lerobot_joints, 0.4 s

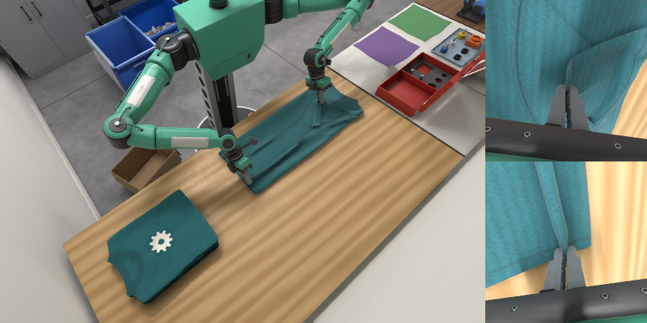R joints 87 56 -104 117 -130 60 -22, 603 -251 854, 53 6 -85, 84 9 53, 4. L joints 98 61 -115 137 57 -74 -1, 459 254 873, 37 4 -93, 93 9 37, 4. Torso joints 584. Base. Camera 1074 -506 1900, -46 23 -86, 55 83 -7
{"right_j1.pos": 86.8, "right_j2.pos": 56.4, "right_j3.pos": -104.3, "right_j4.pos": 117.5, "right_j5.pos": -130.4, "right_j6.pos": 60.1, "right_j7.pos": -22.0, "right_grip.pos": 3, "left_j1.pos": 98.2, "left_j2.pos": 60.6, "left_j3.pos": -114.6, "left_j4.pos": 137.4, "left_j5.pos": 57.1, "left_j6.pos": -73.9, "left_j7.pos": -1.2, "left_grip.pos": 3, "t1.pos": 583.7, "forward.pos": 0.0, "left.pos": 0.0, "turn_left.pos": 0.0}

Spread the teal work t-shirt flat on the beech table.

{"right_j1.pos": 86.3, "right_j2.pos": 56.4, "right_j3.pos": -104.4, "right_j4.pos": 117.9, "right_j5.pos": -131.6, "right_j6.pos": 60.2, "right_j7.pos": -21.3, "right_grip.pos": 5, "left_j1.pos": 97.3, "left_j2.pos": 61.2, "left_j3.pos": -115.0, "left_j4.pos": 138.2, "left_j5.pos": 56.0, "left_j6.pos": -73.5, "left_j7.pos": -0.6, "left_grip.pos": 4, "t1.pos": 583.7, "forward.pos": 0.0, "left.pos": -0.1, "turn_left.pos": 0.0}
